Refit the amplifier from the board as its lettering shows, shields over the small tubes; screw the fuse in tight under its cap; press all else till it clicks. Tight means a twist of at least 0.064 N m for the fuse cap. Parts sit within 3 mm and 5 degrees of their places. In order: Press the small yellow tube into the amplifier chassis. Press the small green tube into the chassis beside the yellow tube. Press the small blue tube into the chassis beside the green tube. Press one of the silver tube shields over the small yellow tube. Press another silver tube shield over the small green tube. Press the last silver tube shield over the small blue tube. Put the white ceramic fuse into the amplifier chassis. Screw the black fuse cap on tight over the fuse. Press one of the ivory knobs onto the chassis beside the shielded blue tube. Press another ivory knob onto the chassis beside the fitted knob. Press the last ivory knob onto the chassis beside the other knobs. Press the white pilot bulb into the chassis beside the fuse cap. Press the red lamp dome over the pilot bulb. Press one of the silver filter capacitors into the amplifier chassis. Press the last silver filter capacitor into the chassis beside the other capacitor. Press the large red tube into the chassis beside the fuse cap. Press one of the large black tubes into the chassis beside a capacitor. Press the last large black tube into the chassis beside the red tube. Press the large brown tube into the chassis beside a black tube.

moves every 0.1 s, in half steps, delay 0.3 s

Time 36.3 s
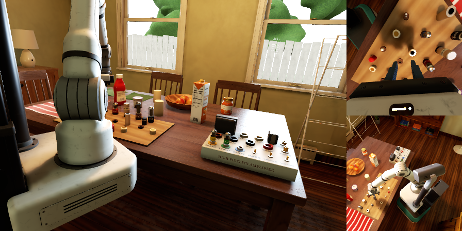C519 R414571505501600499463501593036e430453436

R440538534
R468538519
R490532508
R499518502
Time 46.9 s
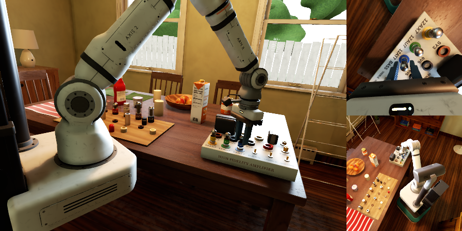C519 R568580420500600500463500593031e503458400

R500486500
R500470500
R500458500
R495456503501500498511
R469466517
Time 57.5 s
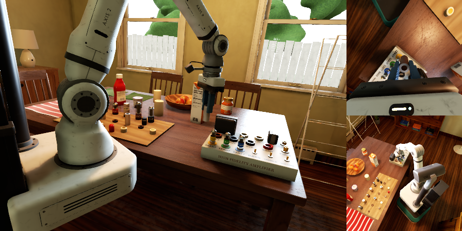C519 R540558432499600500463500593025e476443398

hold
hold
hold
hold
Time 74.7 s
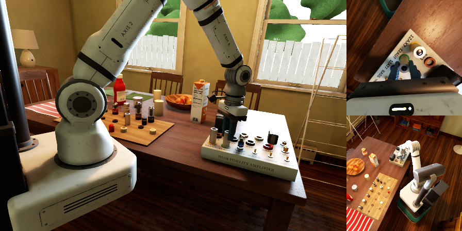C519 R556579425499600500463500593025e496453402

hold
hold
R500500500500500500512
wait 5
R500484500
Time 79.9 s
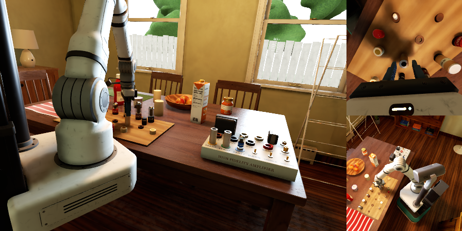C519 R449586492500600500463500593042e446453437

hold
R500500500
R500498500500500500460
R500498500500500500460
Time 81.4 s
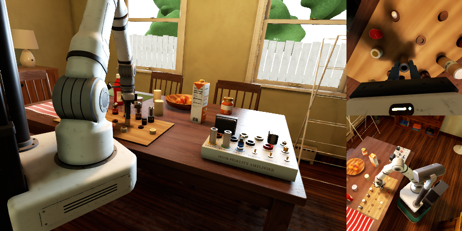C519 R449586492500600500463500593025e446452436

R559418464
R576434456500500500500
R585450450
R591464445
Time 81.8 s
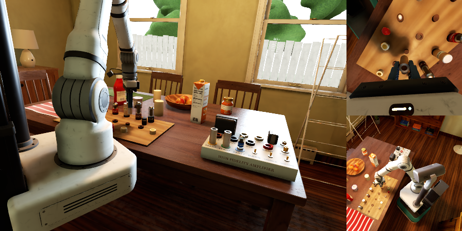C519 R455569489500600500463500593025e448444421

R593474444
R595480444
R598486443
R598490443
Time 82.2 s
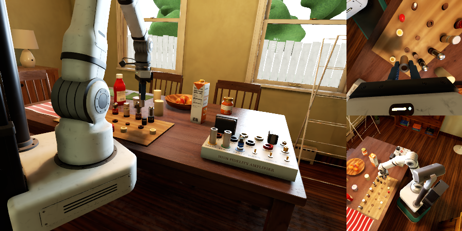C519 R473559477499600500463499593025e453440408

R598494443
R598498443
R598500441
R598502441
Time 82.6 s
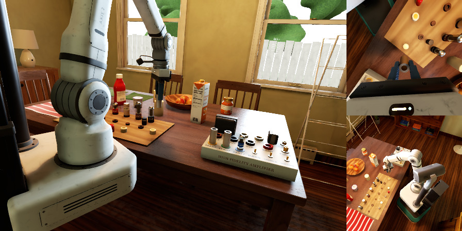C519 R494556465499600500464499593025e457439402

R600502443
R600502443500500500500
R598502443
R598502441
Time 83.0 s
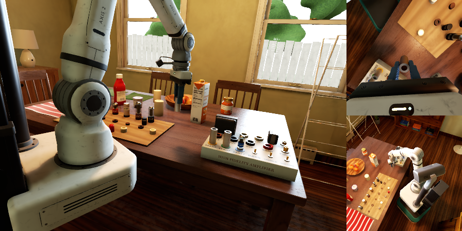C519 R514555452499600500464499593025e464440400

R600502443
R600504443
R600506443
R598506443
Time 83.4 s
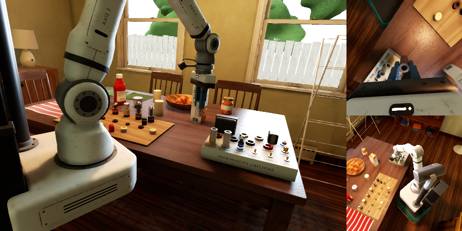C519 R535555440499600501464499593025e474442399

R596508442
R588512448
R573516459501500498500
R543522476
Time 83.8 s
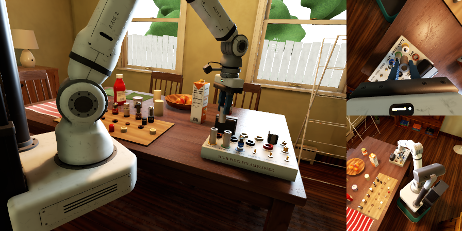C519 R555556428499600500464499593025e486447398

R515526491
R501518498
R500506500
hold
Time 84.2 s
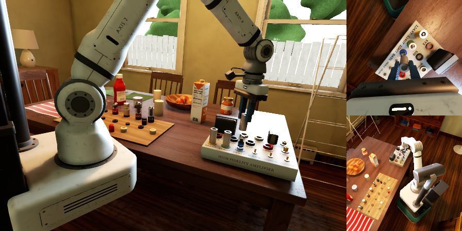C519 R568560420499600501464499593025e494451397

hold
hold
hold
hold
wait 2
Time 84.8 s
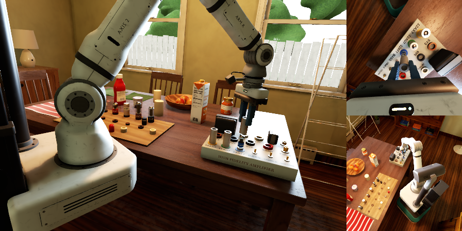C519 R568562420500600501464499593025e494451397

R500504500498500499500
R501508498
R500510500
R498510499
R498510499
R500514500
R500524500
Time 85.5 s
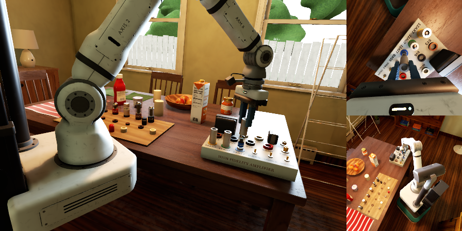C519 R568563420500600500464500593025e495452397

R500536500
R500540500
R500540500
R500532500
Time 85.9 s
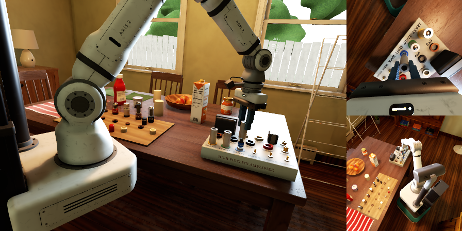C519 R568568420500600500464500593025e498453398

R500520500
R500514500
R500516500
R500516500
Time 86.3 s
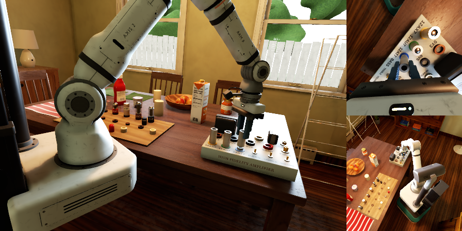C519 R568575420500600500464500593025e501456399

R500514500
R500518500
R500524500
hold
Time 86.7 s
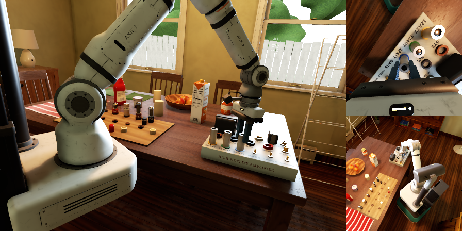C519 R568578420500600500464500593025e502457400

hold
hold
R500506500
R500498500
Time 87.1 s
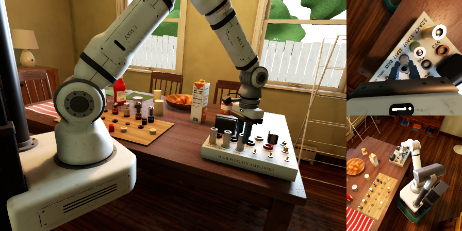C519 R568579420500600500464500593025e503457400

R500496500
hold
hold
hold
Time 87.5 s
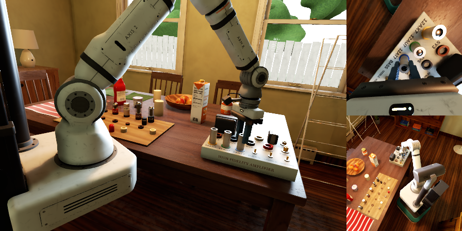C519 R568579420500600500464500593025e502457400

hold
R500498500
R500500500500500500512
hold
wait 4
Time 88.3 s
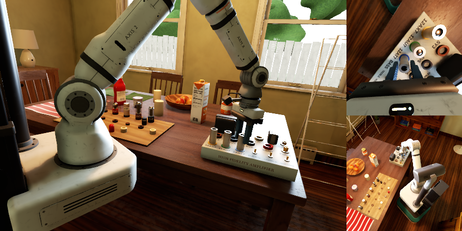C519 R568579420500600500464500593037e503457400

R500484500
R500468500
R498454499
R493450502500500500484
R465460516500498500500
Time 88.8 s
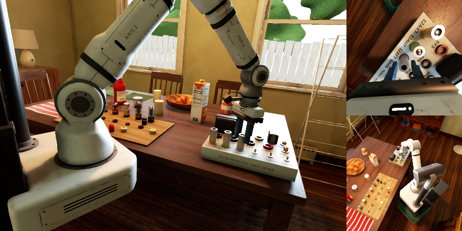C519 R568575420500600500464500593037e501456399

R432476530500496500500
R409488540500494500500
R402494545500494500500
R397496546499494502500
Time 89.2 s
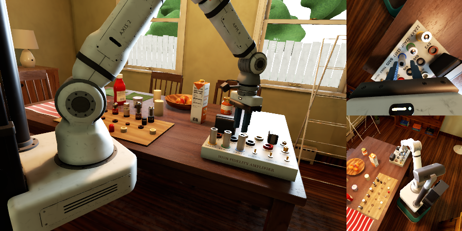C519 R561567423500600500462500593023e493450399

R395496547499492502500
R395496547500492500500
R395498547502492501500
R395498545501490502500
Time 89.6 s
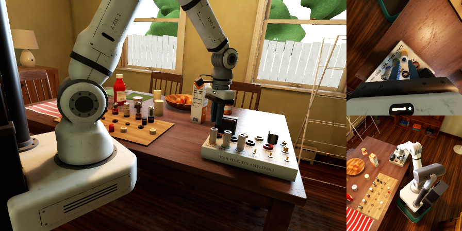C519 R539566433500600499458501591021e479444401

R395498545499490502500
R395498545499490502500
R395500545501490502500
R395500545502490501500
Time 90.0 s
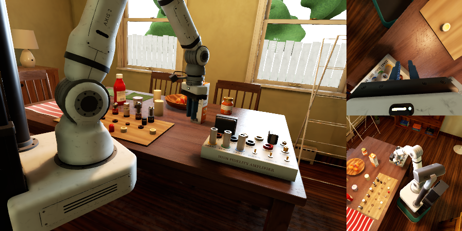C519 R517566443500600499452501587021e467441401

R395498545502490501500
R393498545501488502500
R394500543501488502500
R393500545499490502500
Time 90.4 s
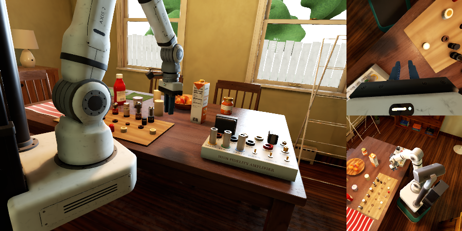C519 R494566453501600500445501584021e458439401

R393500545499490502500
R394500543501488502500
R392502540501488502500
R392502542499490502500
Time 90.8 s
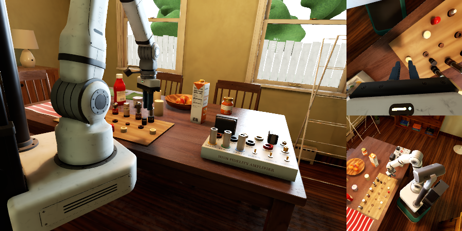C519 R472566462501600500439501579021e451438403

R391502544499490502500
R392504542501490502500
R392506540501490502500
R392506540499490502500
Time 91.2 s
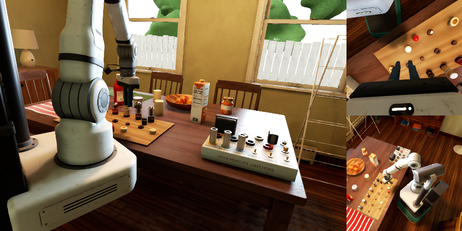C519 R449566471500600499432501574021e445439408

R392508540499490502500
R392512540500492500500
R390514540500492500500
R390518540501492502500
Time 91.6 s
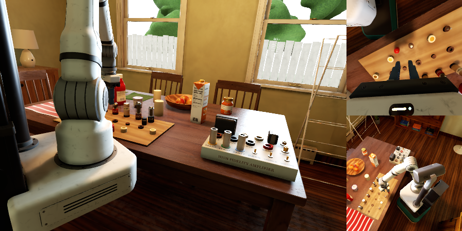C519 R426567479500600500427501568021e437442416

R393522538501492502500
R397532537499494502500
R402542536499496502500
R422554529
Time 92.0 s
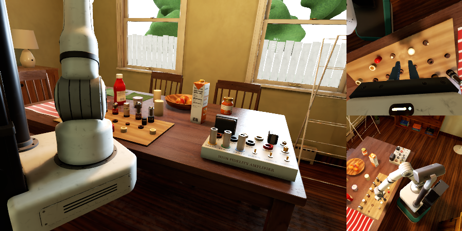C519 R404571487501600500423501564021e426448425

R447560519
R472552511
R490538506
R499518502
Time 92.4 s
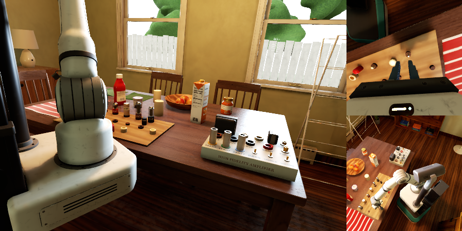C519 R387582493500600499422501563021e416457435

hold
R500500500
hold
hold
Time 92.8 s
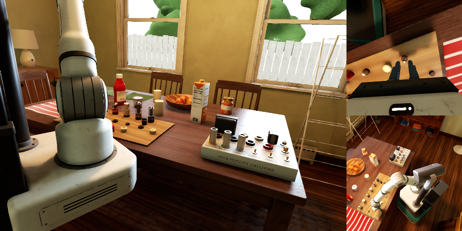C519 R386587494500600500422500563021e414459438

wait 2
R500506500
R499514502
R499522502
R500526500
R501520498
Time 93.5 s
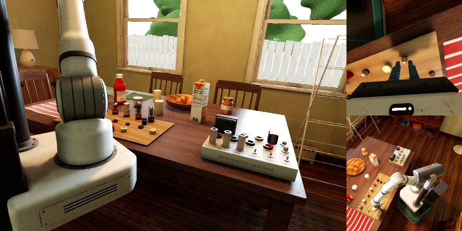C519 R386588494500600500422500563021e413460439

R500514500
hold
hold
R500498500500498500478
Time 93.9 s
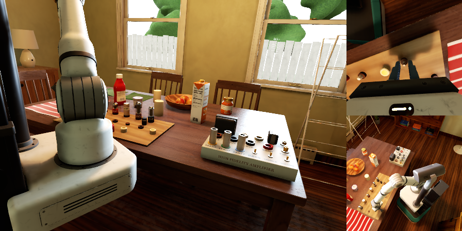C519 R386593494500600500422500563021e412462441

hold
hold
hold
hold
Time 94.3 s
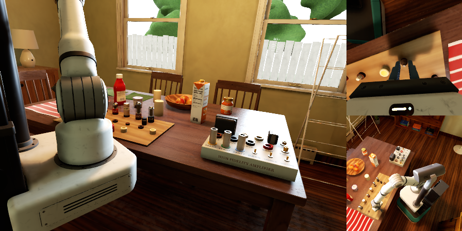C519 R386593494500600500422500562013e412462442

hold
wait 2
R500484500
R502464499
R523442491
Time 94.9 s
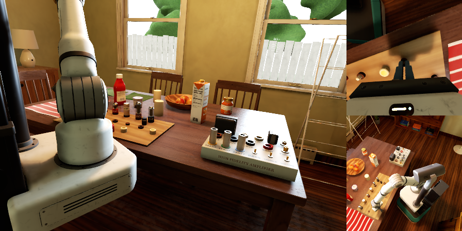C519 R386593494500600500422500562005e412462441

R545432485
R572438477
R588454471500498500500
R599468468
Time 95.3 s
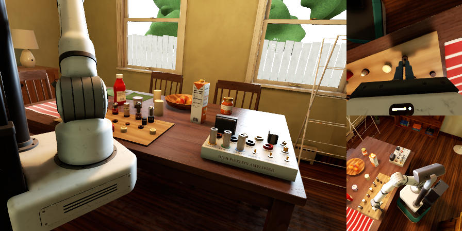C519 R389584493500600500421500562005e418456435

R602474467501498498500
R602480467499496498500
R604484467
R606488468500496500500
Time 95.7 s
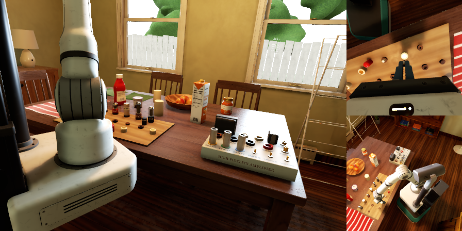C519 R408575487499600500421499561005e429447425

R604488467
R604490467501496498500
R604492467
R606494466499496498500
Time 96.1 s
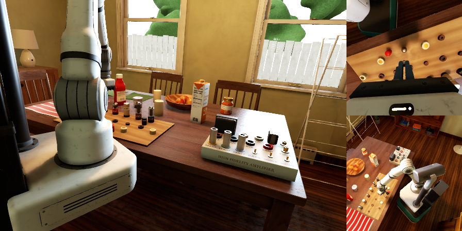C519 R430571479499600500419499559005e439443417

R606496466501496498500
R606498468501496498500
R606496468501496498500
R606498468499496498500
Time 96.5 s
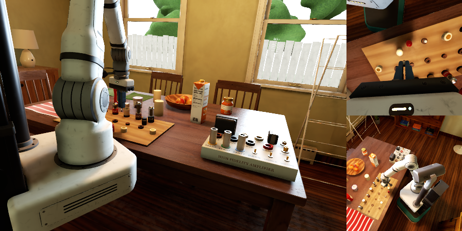C519 R452570472499600500418499557005e447440411

R606500468499496498500
R606500468501496498500
R606500468501496498500
R606500468501496498500
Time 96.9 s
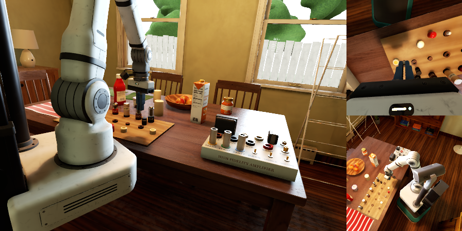C519 R474569465499600500416499554005e454440408

R608500468498494499500
R608500466
R606500466499496498500
R606502468501496498500
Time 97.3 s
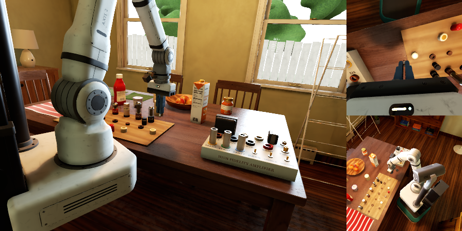C519 R496569457499600501414499552005e462441406

R608502468501496498500
R608502468501496498500
R608500468499496498500
R608500468498496499500
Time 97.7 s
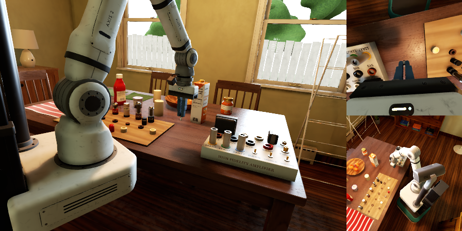C519 R519569450499600501413499549005e473443406

R608502468500496500500
R606502466501496498500
R606502466501496498500
R606502468499496498500
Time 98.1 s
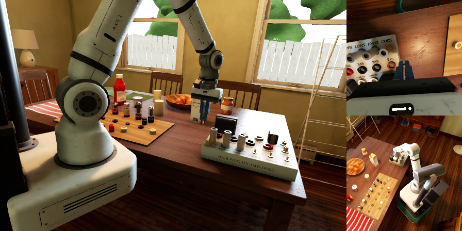C519 R541569443499600500411499546005e485448406

R606502468498496499500
R604502467501496498500
R606502466
R606502466501498498500
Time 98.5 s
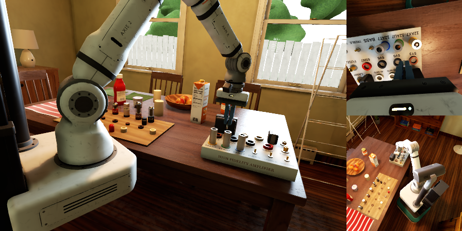C519 R564569435500600500410499543005e498455405

R604504467500496500500
R604506467
R601506468499498498500
R590508472
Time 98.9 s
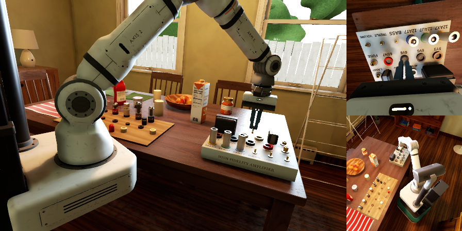C519 R586570428500600501409499541005e512466403

R573510475
R543518486
R516524494
R502516501
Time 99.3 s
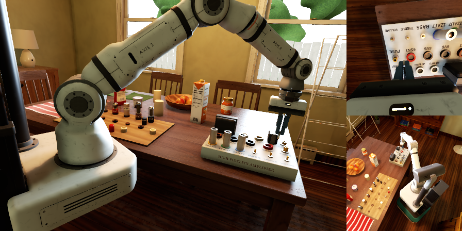C519 R606571421500600500408500540005e524479401

hold
hold
hold
hold
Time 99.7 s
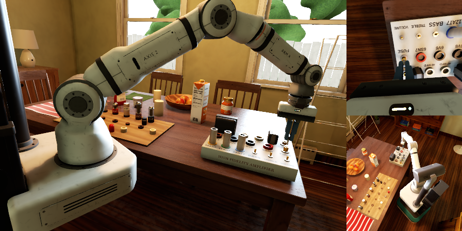C519 R610575420500600500408500540005e526482401

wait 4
R500504500
R501510498
R500510500
R501508502
hold
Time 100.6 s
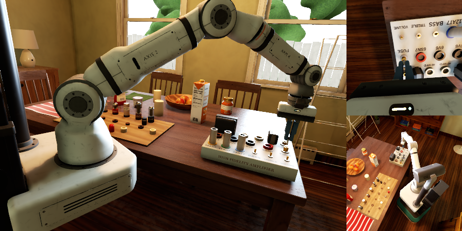C519 R610576420500600500408500540005e526482401

hold
hold
R500502500
R502504501
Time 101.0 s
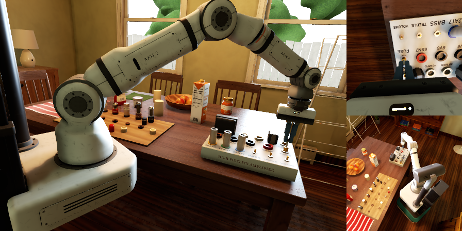C519 R610577420500600500408500540005e526483401

R501506502
R501506502
R500506500
hold
R498502499
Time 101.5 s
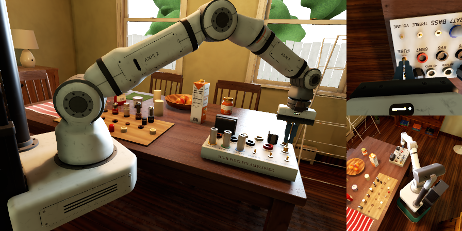C519 R611578420500600500408500540005e527484401

hold
R500500500
hold
hold
